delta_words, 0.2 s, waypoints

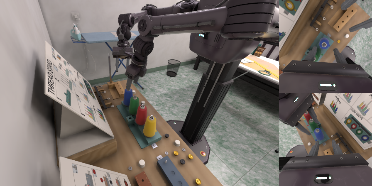R -72 342 664, 1 74 -67, -100 0 -2, 43. L -13 372 571, -19 98 11, 50 0 87, 60. Base. Camera 539, 4 60 80, 100 -7 0

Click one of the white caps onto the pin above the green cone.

R right 0 L right 22 down 6 away 11 ccw 2 B500500500
